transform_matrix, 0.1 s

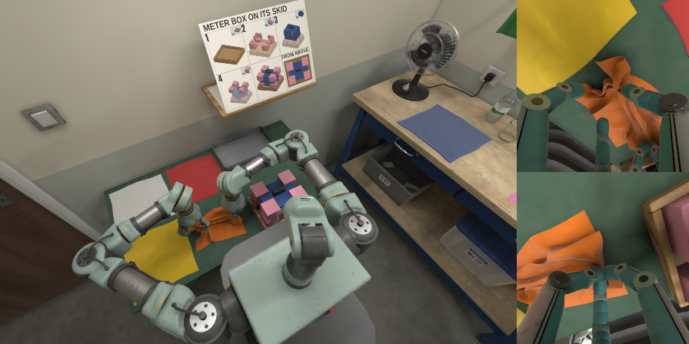R 410 -2 45, 0 0 -100, -86 -50 -1, 0, tips 0 -7 145, 8 4 145, -7 0 144. L 422 170 77, 0 0 -100, 98 -17 0, 55, tips 0 36 147, 31 -18 147, -30 -18 147. Base. Camera -52 143 993, 51 -29 -81, -49 -87 0
right matrix: 0.505 -0.863 0.004 0.410 -0.863 -0.505 0.003 -0.002 -0.001 -0.005 -1.000 0.045; gripper: 0.000; thumb: 0.000 -0.007 0.145; index: 0.008 0.004 0.145; middle: -0.007 0.000 0.144
left matrix: 0.173 0.985 0.002 0.422 0.985 -0.173 0.001 0.170 0.002 0.002 -1.000 0.077; gripper: 0.055; thumb: 0.000 0.036 0.147; index: 0.031 -0.018 0.147; middle: -0.030 -0.018 0.147
base: 0.000 0.000 0.000

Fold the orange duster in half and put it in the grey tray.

right matrix: 0.505 -0.863 0.004 0.409 -0.863 -0.505 0.003 -0.001 -0.001 -0.005 -1.000 0.045; gripper: 0.025; thumb: 0.000 0.014 0.130; index: -0.021 -0.012 0.120; middle: 0.021 -0.012 0.121
left matrix: 0.233 0.973 0.001 0.422 0.973 -0.233 0.000 0.173 0.001 0.001 -1.000 0.095; gripper: 0.059; thumb: 0.000 0.038 0.147; index: 0.032 -0.018 0.147; middle: -0.032 -0.019 0.147
